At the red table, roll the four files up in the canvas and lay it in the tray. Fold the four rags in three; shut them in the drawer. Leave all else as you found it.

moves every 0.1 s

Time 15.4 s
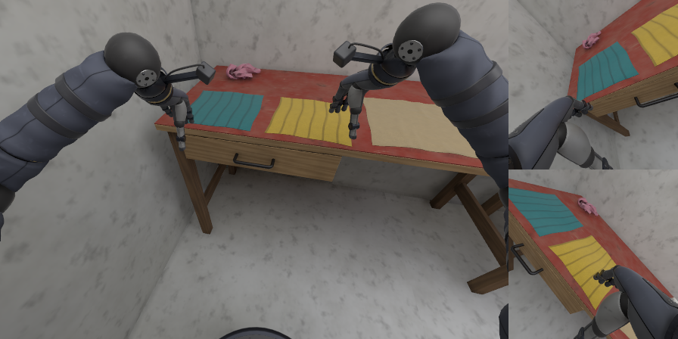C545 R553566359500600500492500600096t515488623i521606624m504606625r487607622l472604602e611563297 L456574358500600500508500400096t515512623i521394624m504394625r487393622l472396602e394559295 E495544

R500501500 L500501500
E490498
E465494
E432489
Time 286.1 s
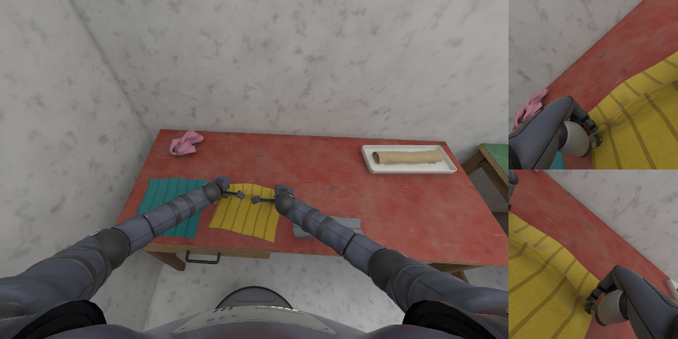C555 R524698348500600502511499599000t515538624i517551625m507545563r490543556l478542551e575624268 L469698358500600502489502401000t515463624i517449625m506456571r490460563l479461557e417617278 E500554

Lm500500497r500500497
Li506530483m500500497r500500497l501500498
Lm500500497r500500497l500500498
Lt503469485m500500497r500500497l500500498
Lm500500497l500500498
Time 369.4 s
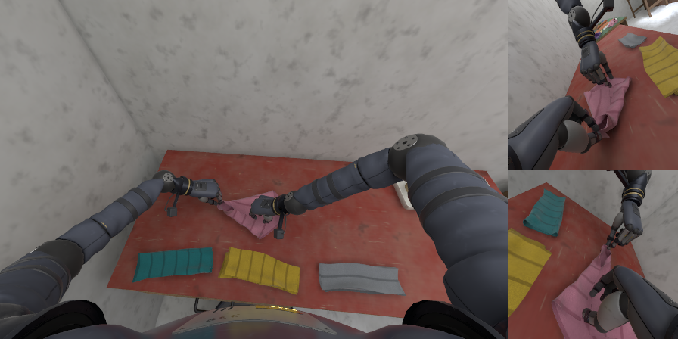C555 R504687324499600500408499539013t515527624i515566626m506543574r490540566l479539560e578578310 L463681339520598504404521484000t515459625i517444626m507455563r490457556l478458550e399612269 E500554

hold
hold
hold
R499503500
R498506500
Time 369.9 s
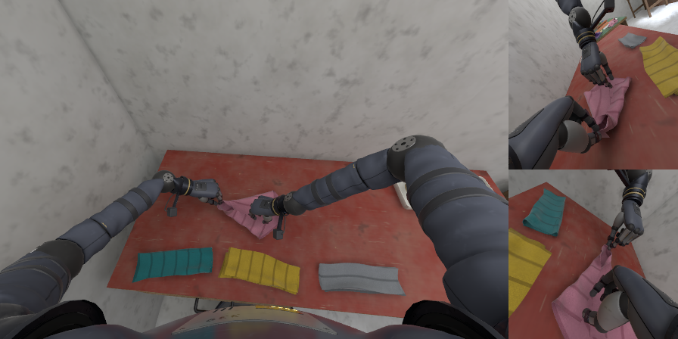C555 R504688324499600500408499539013t515527624i515566626m506543574r490540566l479539560e577578310 L463681339520598504404521484000t515459625i517444626m507455563r490457556l478458550e398612270 E500554

R498509501501499501500
R498511501
R499511500500499501500
R499511500
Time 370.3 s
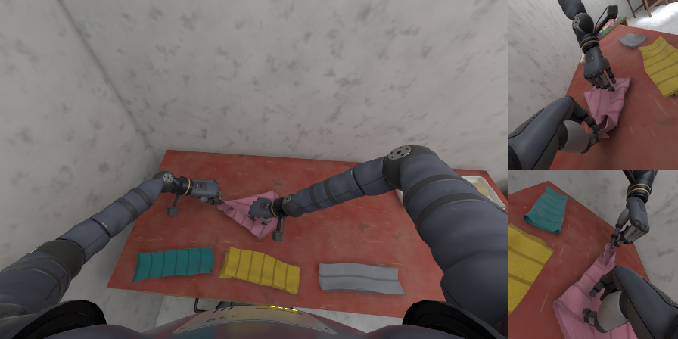C555 R503692324498600500407498537013t515527624i515566626m506543574r490540566l479539560e577583308 L463681339520598504404521484000t515459625i517444626m507455563r490457556l478458550e398612269 E500554

R499509500
R499507500
R500505500
hold
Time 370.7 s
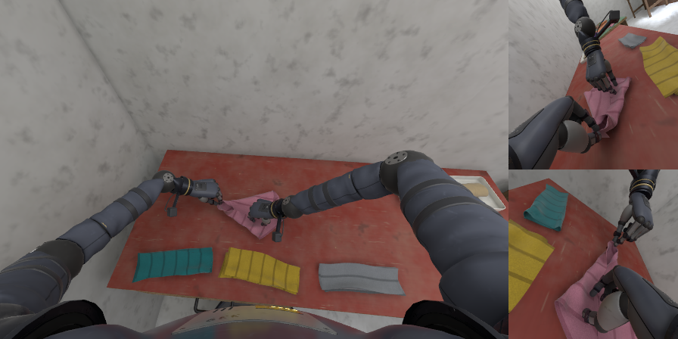C555 R503695324498600500407498537013t515527624i515566626m506543574r490540566l479539560e576586307 L463681339520598504404521484000t515459625i517444626m507455563r490457556l478458550e398612269 E500554

hold
hold
hold
R500502500
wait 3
R500502500
hold
hold
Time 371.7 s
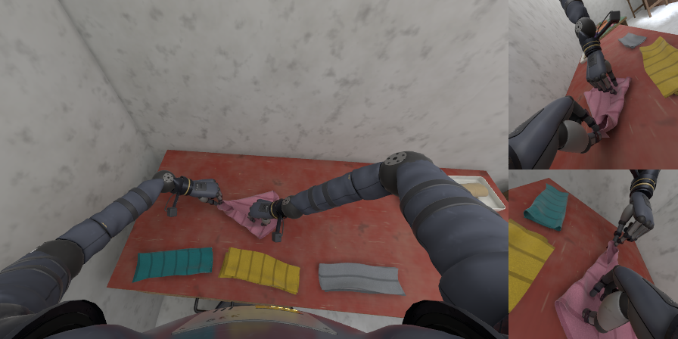C555 R503695324498600501407498537013t515527624i515566626m506543574r490540566l479539560e576586307 L463681339520598504404521484000t515459625i517444626m507455563r490457556l478458550e398612270 E500554

hold
Rt500506500i500494500
R501502499
R502502499i501493500
Rt500505500i501493500
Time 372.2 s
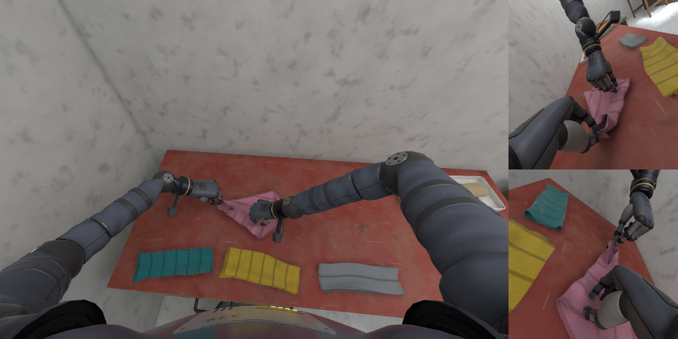C555 R503695324498600501407498537005t515532624i516560626m506543574r490540566l479539560e577586307 L463681339520598504404521484000t515459625i517444626m507455563r490457556l478458550e398612270 E500554

R502501500t500505500i501494500
R502502499t500505500i501493500
R502502499t500506500i501492499
Rt500506499i501492498
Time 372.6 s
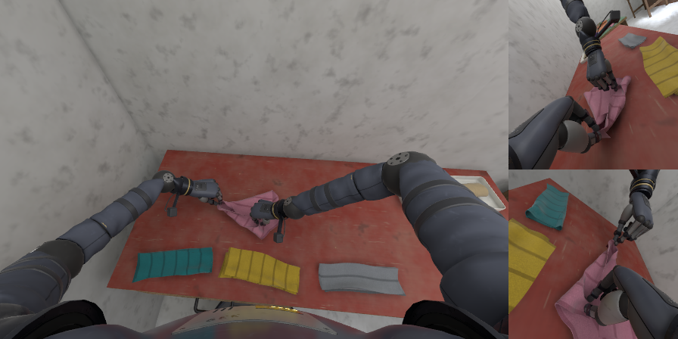C555 R504695324498600501407498537000t515536625i516554626m506543574r490540566l479539560e578586306 L463681339520598504404521484000t515459625i517444626m507455563r490457556l478458550e398612270 E500554

R501502499t500506500i501492498
R501502499t500505499i500497499
Rt501511496i502489496m500500499r500500499l500500499
Rt502519493i504480492m500500497r500500497l500500497
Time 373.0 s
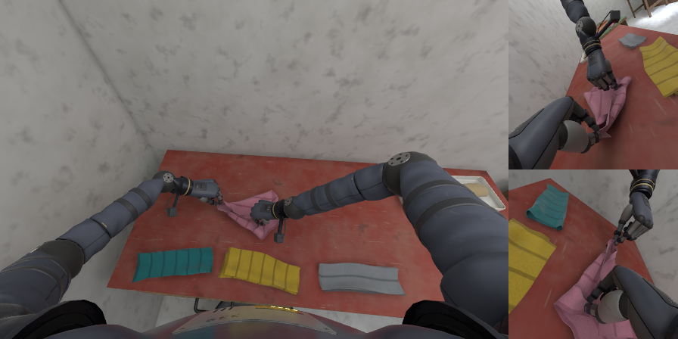C555 R504695324498600501407498537000t515538625i516553626m506543574r490540565l479539559e578586306 L463681339520598504404521484000t515459625i517444626m507455563r490457556l478458550e398612270 E500554

Rt503526489i505473487l501500497
R500501500m500500497r500500497
Rm500500497r500500497l501501498
Rm500500497l501500498
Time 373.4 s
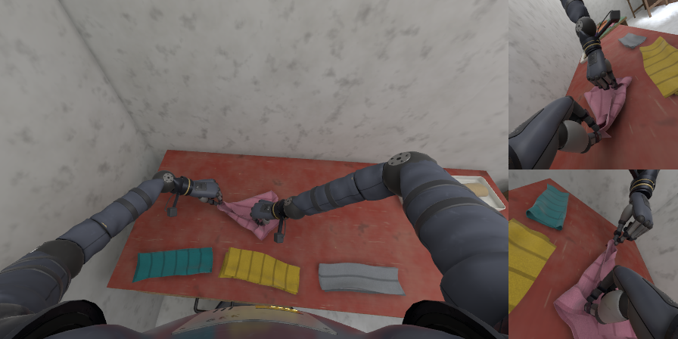C555 R504695324498600501407498537000t516538625i517552626m506544569r490540561l479540555e578586306 L463681339520598504404521484000t515459625i517444626m507455563r490457556l478458550e398612270 E500554

Rm500500497r500500497l500500498
Rm500500497r500500497l500500498
Rm500500497l500500498
R500500500m500500497r500501497l500501498 L500500500
R500496500m500500497l500501498 L500499500
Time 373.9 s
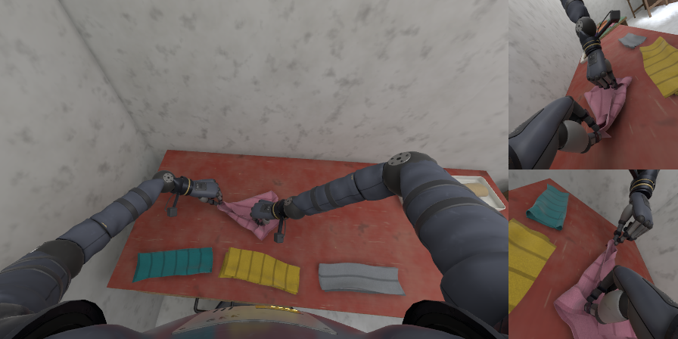C555 R504695324498600500407498537000t516538625i517552626m506544565r490540558l479540553e578586306 L463681339520598504404521484000t515459625i517444626m507455563r490457556l478458550e398612270 E500554

R501492500m500501498 L500497500e496496502
R501487500r500501499l500501499 L500496500
R501484500501500500500m500501499 L500495500
R503483501501499501500r499501499 L500494499500501500500
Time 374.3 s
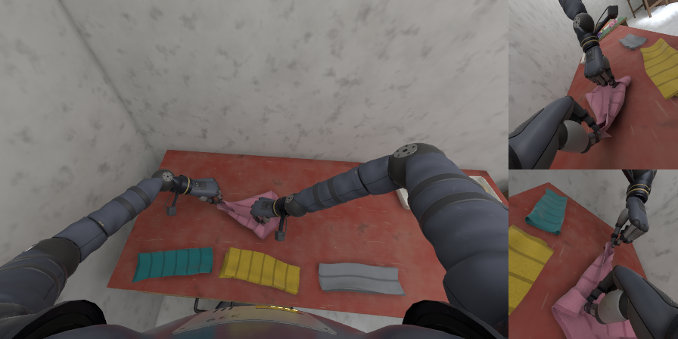C555 R505689324498600501407497537000t516538625i517552626m506545563r490541557l478541551e579581308 L463679339520598504404521484000t515459625i517444626m507455563r490457556l478458550e397610270 E500554

R505483502501498502500r499501499 L500492500
R506483503501498503500r499502499 L500492500500502500500
R507484504501498503500 L500492500
R508485504501497503500r500501500 L500491500500502500500
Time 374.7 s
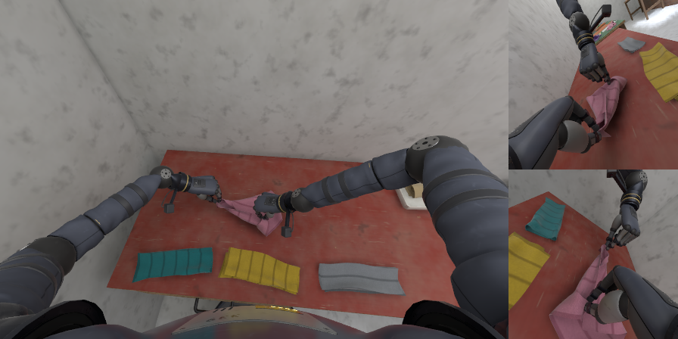C555 R507681325494600503406493535000t516538625i517552626m506545563r490543556l478542551e585576308 L463675339520598503403521486000t515459625i517444626m507455563r490457556l478458550e395609270 E500554

R507485503500497503500 L500491500500502500500
R507485503500498503500 L500492500500502500500
R508484503501497503500 L499492500500502500500
R508484504501497503500 L499492500500502500500
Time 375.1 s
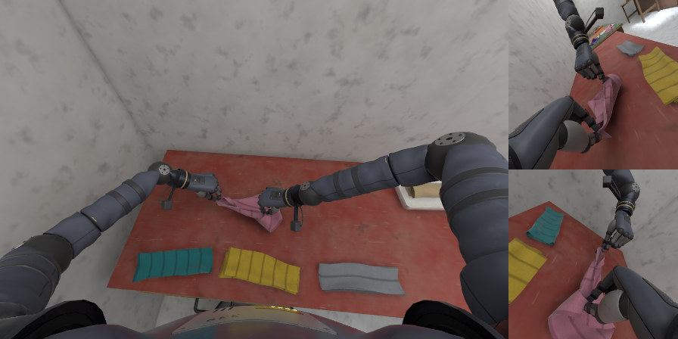C555 R510674327489599504406488531000t516538625i517552626m506545563r490543556l478542551e592572306 L463671339521598503403521489000t515459625i517444626m507455563r490457556l478458550e394607271 E500554

R508485503501497503500 L499492500500502500500
R508485503501498503500 L499492500
R507486503501498502500 L499492501500501500500
R506490502500498502500 L499494501500502500500
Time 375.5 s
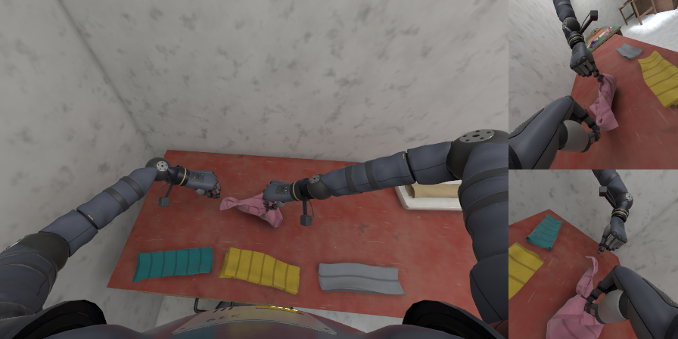C555 R513667328485599505405484527000t516538625i517552626m506545563r490543556l478542551e598568304 L463667339521598503403521491000t514456623i518447625m507455563r490457556l478458550e393606272 E500554

R503494502 L500497500i503521490
Lt504480491
hold
hold
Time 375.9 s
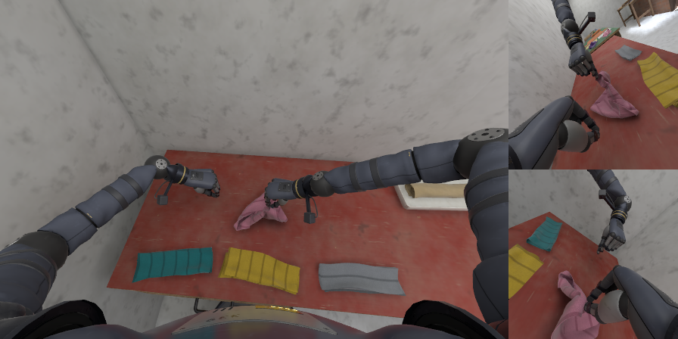C555 R514665329484599504405483526000t516538625i517552626m506545563r490543556l478542551e599568303 L463666339521598502403521492000t513456623i517447625m507455563r490457556l478458550e393606272 E500554

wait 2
Lt503484493i503517492m500499499r500500499l500499500
Lt503493497i502508497m500499497r500499498l500499498
Lt502500499i500501499m500499498l500499499
R500499500t503532485i506467483 L500500499t501502500i499500500m500500501r499500500l500500501
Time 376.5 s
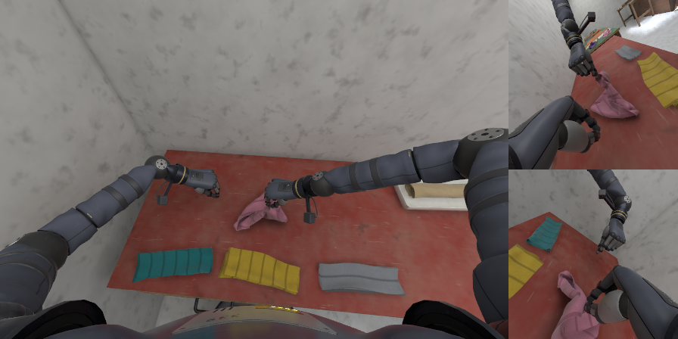C555 R514665329484599504405483526000t516538625i517552626m506545563r490543556l478542551e599568303 L463666339521598502403521492000t514457623i518447625m507454560r490456554l478457549e393606272 E500554

R500495501t504533484i507466481 L499498499500499500500t500509500i499493501m500502506r500500503l501503502
R499490502t504534483 L496497498500497499500t500517501i498485501m500501507r500503506l501503507
R498485502i507466481 L494495497500497497500t500518500i497484500m500501509r500503509l501503508
R497479504t504534483 L493493496501496497500l500501505
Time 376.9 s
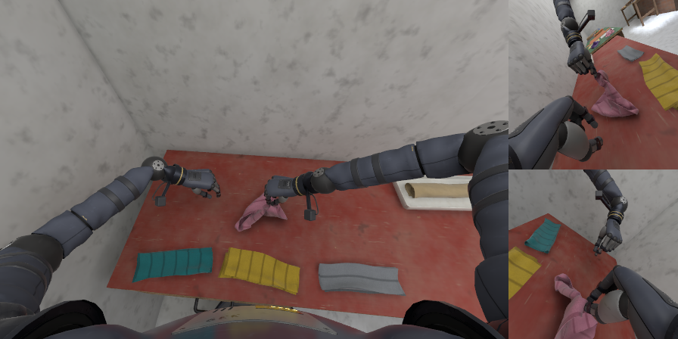C555 R513661329483599504405483526000t516538625i517551626m506545563r490543556l478542551e599563304 L461665338523597503403523489012t514471624i516434626m507456568r490459561l478461555e391605270 E500554

R497476504 L493492496501495497500t500505500i499496500
R497475504 L492492495501496496500m500500502r500500502l501500502
R496475505500499500500 L492491496501496496500m500500502r500500502l501500502
R496475505 L492492496500495496500
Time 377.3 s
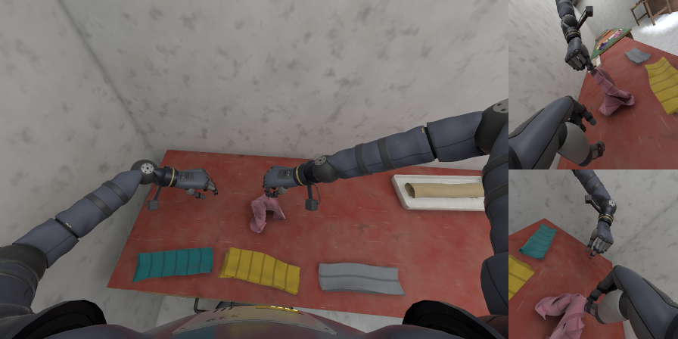C555 R512650332483599505405483526000t516538625i517551626m506545563r490543556l478542551e598553306 L458660336528596506405528483019t515477624i515429626m507456572r490460565l479461559e387604265 E500554

R497475505500500500500 L492492496500495496500m500500502
R497475505 L492492496501496497500
R497475504 L493492496501496497500
R497475504500501500500 L494493497501496497500
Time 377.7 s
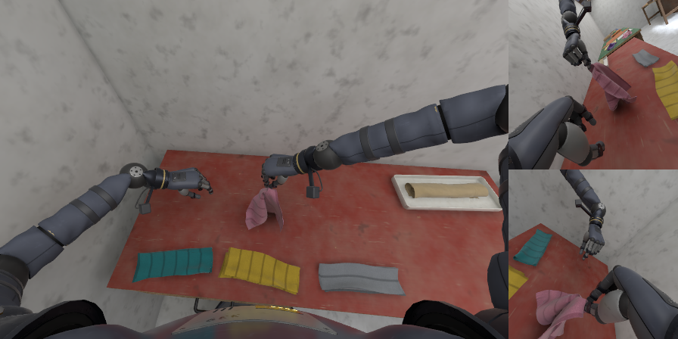C555 R511638334483599505405483526000t516538625i517551626m506545563r490543556l478542551e597542306 L455656335532594509408533477019t515476624i515430626m507456574r490460566l479461559e383602259 E500554

R497475504500501501500 L494494497500496497500
R497475504500502501500 L494494498500496498500
R497475504 L494494498501496498500
R497474504500502500500 L495494498501496498500e492493494
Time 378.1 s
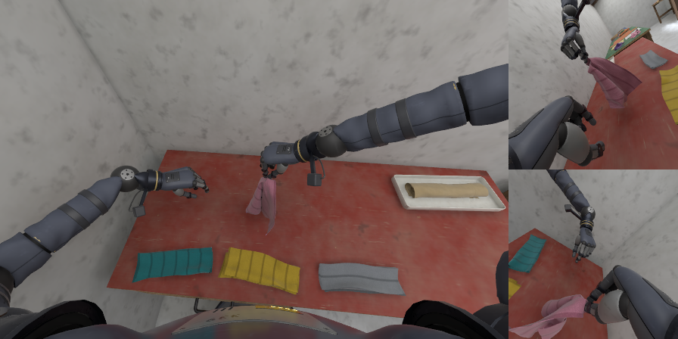C555 R509627335483598505406482528000t516538625i517551626m506545563r490543556l478542551e595532305 L452653334535593512411537472019t515476624i515430626m507456574r490459566l479461559e380600255 E500554

R497474503500502501500 L495494498500497498500
R497475503 L494494499500497499500
R497475504500501501500 L495494498501497499500
R497475504500502501500 L495494498501496498500
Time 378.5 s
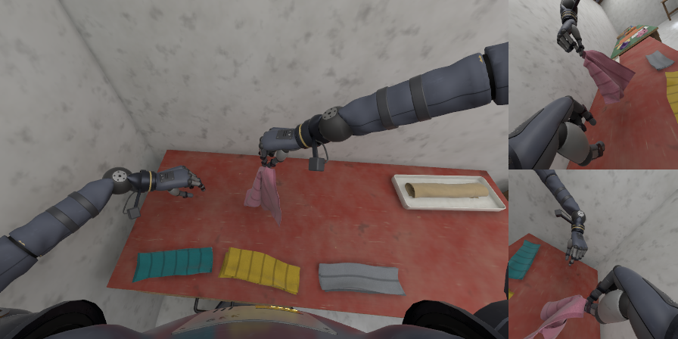C555 R508615337481598506407481530000t516538625i517551626m506545563r490543556l478542551e594522302 L450650333536592514414539468019t515476624i515430626m507456574r490459566l479461559e377597253 E500554

R497475503501502500500 L494494498501496498500
R497476503501502500500 L495495498501497498500
R497478503 L495495499500497499500
R498483503500501501500 L496496499500498499500
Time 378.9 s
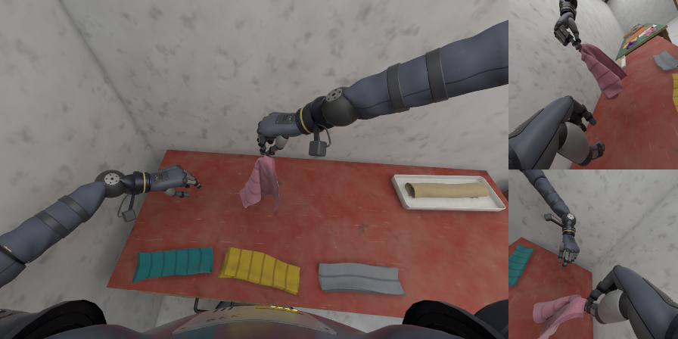C555 R506604339481598507408480533000t516538625i517551626m506545563r490543556l478542551e593513299 L448647333538591517417541464019t515476624i515430626m507456574r490460566l479461559e375595250 E500554

R499488502 L497498499500498499500
R499493501 L499499500
hold
L500501500
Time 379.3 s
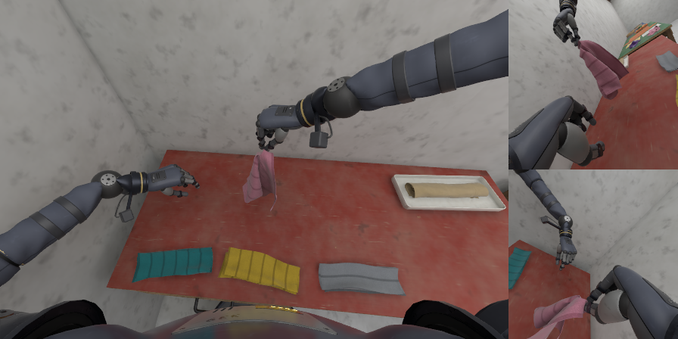C555 R506600339481598507408479533000t515538625i517551626m506545563r490543556l478542551e592510297 L447646333538591518418542462019t515476624i515430626m507456574r490459566l479461559e374595249 E500554

hold
hold
hold
hold
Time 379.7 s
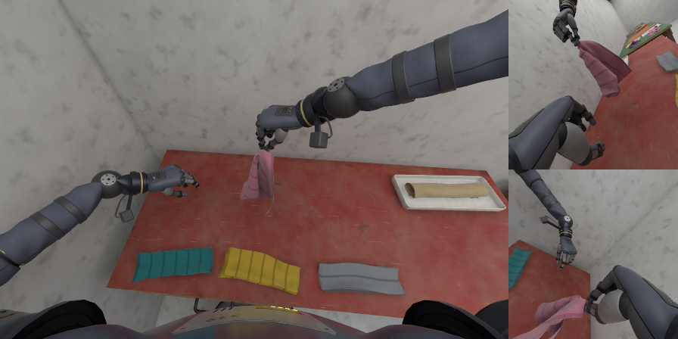C555 R506600339481598507408479533000t515538625i517551626m506545563r490543556l478542551e592510297 L447646332538591518418542462019t515476624i515430626m507456574r490460566l479461559e374595249 E500554

hold
Lt501499500
hold
hold
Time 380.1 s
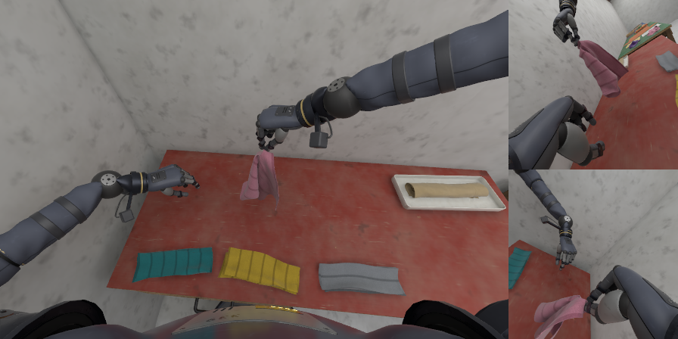C555 R506600339480598507408479533000t515538625i517551626m506545563r490543556l478542551e592510297 L447646332538591518418542462018t515476624i515430626m507456574r490460566l479461559e374595249 E500554

hold
hold
hold
hold
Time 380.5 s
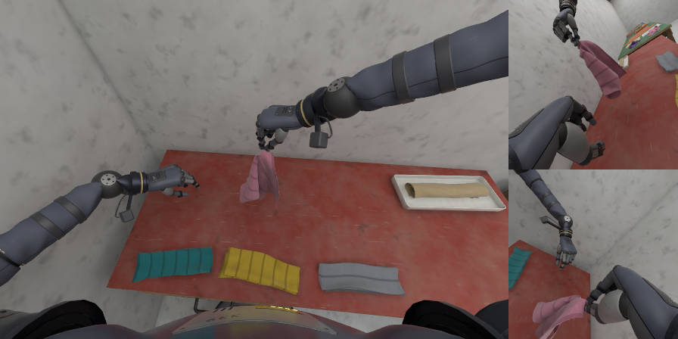C555 R506600339480598507408479533000t515538625i517551626m506545563r490543556l478542551e592510297 L447646332538591518418542462018t515476624i515430626m507456574r490460566l479461559e374595249 E500554

hold
hold
hold
hold
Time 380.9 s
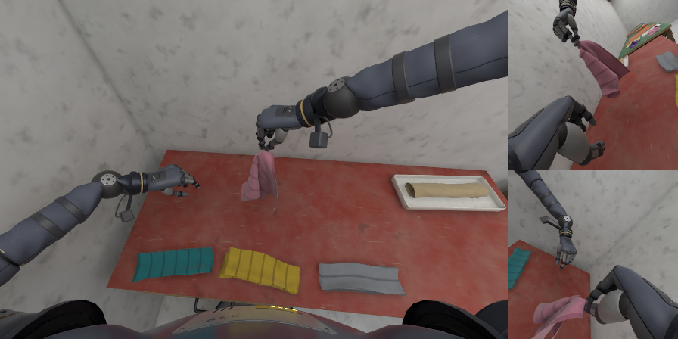C555 R506600339480598507408479533000t516538625i517551626m506545563r490543556l478542551e592510297 L447646332538591518418542462018t515476624i515430626m507456574r490459566l479461559e374595249 E500554

hold
hold
hold
hold
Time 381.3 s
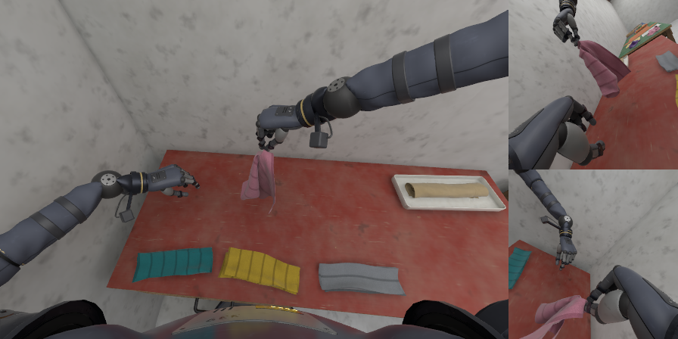C555 R506600339480598507408479533000t516538625i517551626m506545563r490543556l478542551e592510297 L447646332538591518418542462018t515476624i515430626m507456574r490460566l479461559e374595249 E500554

hold
hold
hold
hold
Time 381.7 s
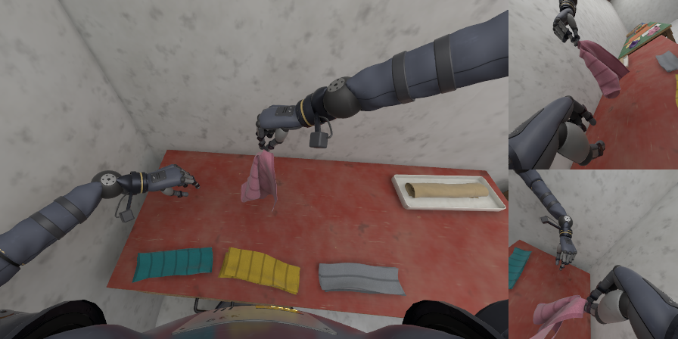C555 R506600339480598507408479533000t516538625i517551626m506545563r490543556l478542551e592510297 L447646332538591518418542462018t515476624i515430626m507456574r490459566l479461559e374595249 E500554

hold
hold
hold
hold
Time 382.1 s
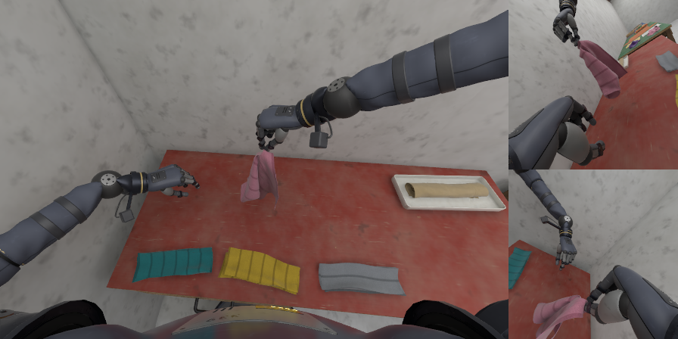C555 R506600339480598507408479533000t516538625i517551626m506545563r490543556l478542551e592510297 L447646332538591518418542462018t515476624i515430626m507456574r490460566l479461559e374595249 E500554

hold
hold
hold
hold
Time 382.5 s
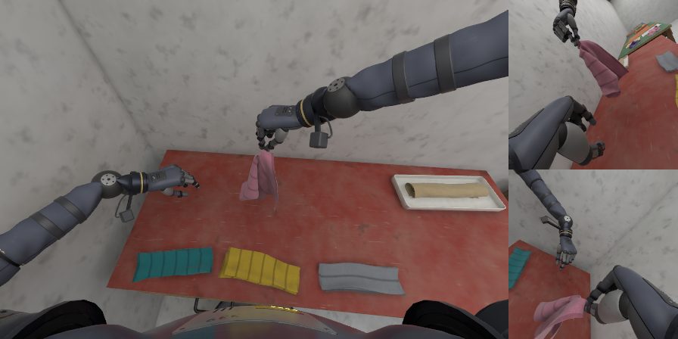C555 R506600339480598507408479533000t516538625i517552626m506545563r490543556l478542551e592510297 L447646332538591518418542462018t515476624i515430626m507456574r490460566l479461559e374595249 E500554

hold
hold
hold
hold
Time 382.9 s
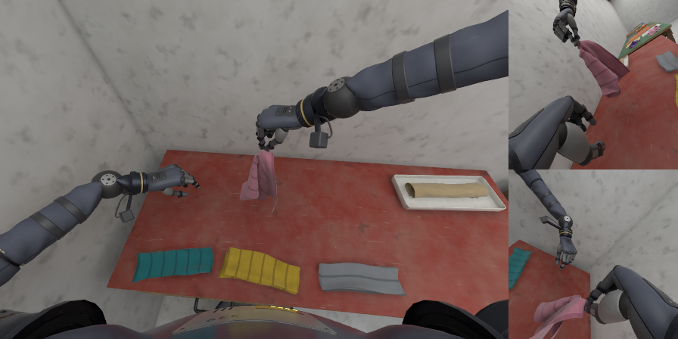C555 R506600339480598507408479533000t516538625i517552626m506545563r490543556l478542551e592510297 L447646332538591518418542462018t515476624i515430626m507456574r490460566l479461559e374595249 E500554

hold
hold
hold
hold
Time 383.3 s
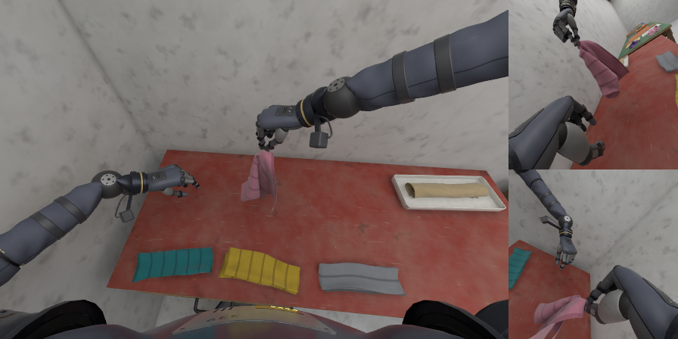C555 R506600339480598507408479533000t516538625i517552626m506545563r490543556l478542551e592510297 L447646332538591518418542462018t515476624i515430626m507456574r490460566l479461559e374595249 E500554

hold
hold
hold
hold
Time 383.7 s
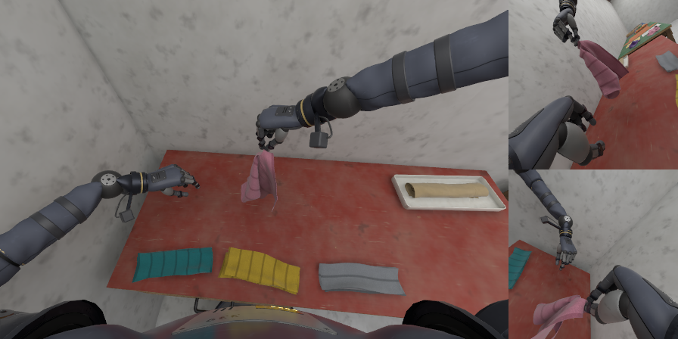C555 R506600339480598507408479533000t516538625i517552626m506545563r490543556l478542551e592510297 L447646332538591518418542462018t515476624i515430626m507456574r490460566l479461559e374595249 E500554

R501501500500502500500 L501501500500499500500t500505500i500495499
R502501500500504500500 L502501500499498499500t500508500i500493499
R504500501500506500500 L504501500497497499500
R505500500500508501500 L506500501496496499500i500497500
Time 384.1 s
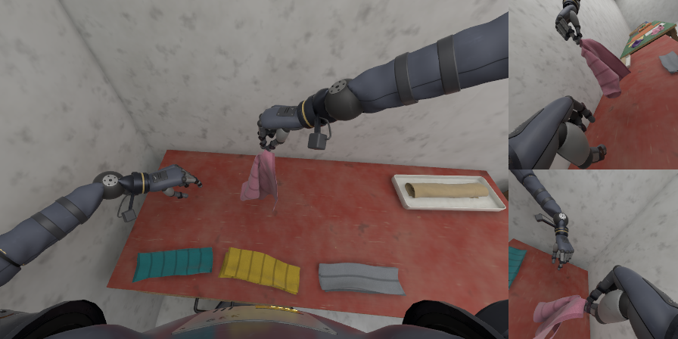C555 R507600340481598509411479540000t515538625i517551626m506545563r490543556l478542551e592510297 L448646333539591516419542458028t515483624i515423625m507456574r490460566l479461559e374595249 E500554

R506501501501511501500 L508500502495495499500
R506501501501513500500 L509501501494495498500
R506500501501513500500e499493496 L509501502494494498500
R506501500500513501500e498494497 L508501502494494498500
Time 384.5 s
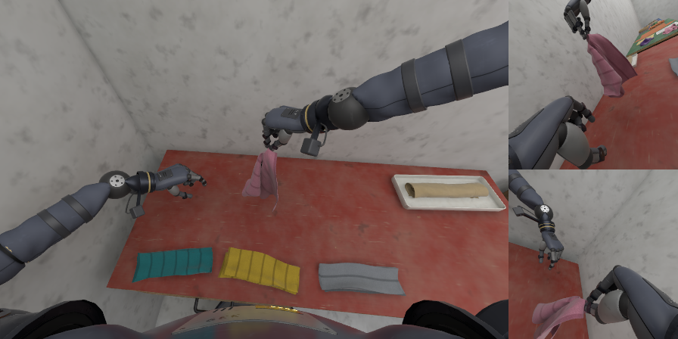C555 R510600340482597513420478556000t515538625i517551626m506545563r490543556l478542551e593508295 L452646333540591512424540448029t515483624i515423625m507456574r490460566l479461559e374594251 E500554

R506501501500513501500 L508500502494494498500
R506501501501513500500 L509501501494494498500
R507502500501512500500 L509501502494493498500
R507502500501512501500 L509501502493493498500
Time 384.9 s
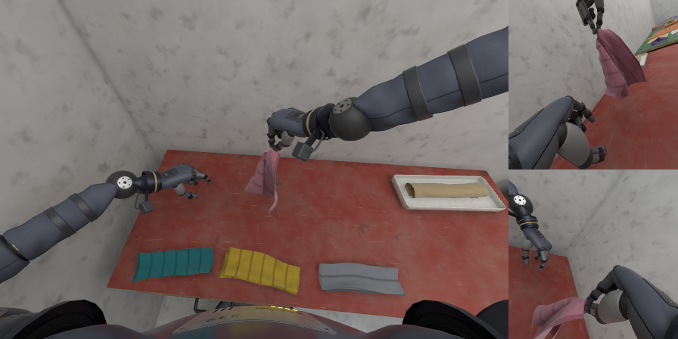C555 R513600341484597518432476570000t515538625i517551626m506545563r490543556l478542551e593506294 L456646334542591507431536437029t515483624i515423625m507456574r490460566l479461559e375594253 E500554

R506502500501513501500e504505501 L510501502493493497500
R506502500500513500500e506508502 L510501501493493496500
R506502500500513500500e507510503 L510501501494493496500
R506502500501513500500e507512504 L509501501493492496500
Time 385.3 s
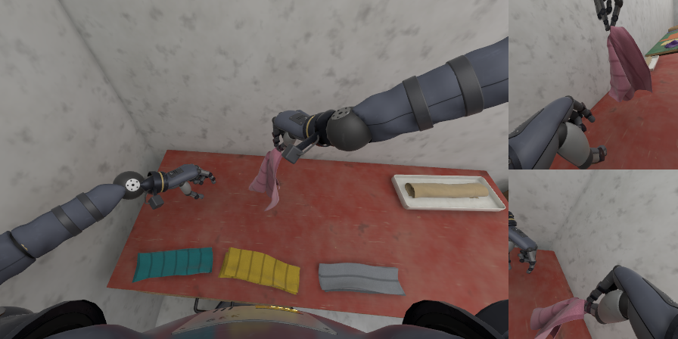C555 R515601341487597521448475582000t515538625i517551626m506545563r490543556l478542551e595509295 L460646334547588502441533426029t515483624i515423625m507456574r490460566l479461559e376595255 E500554

R506503498501513500500e506513505 L509501501493492496500
R506503499501513501500e506515505 L510501502493492496500
R506503499501513501500e505516506 L510501502493492495500
R506503499501513500500e504517507 L510501501493492495500
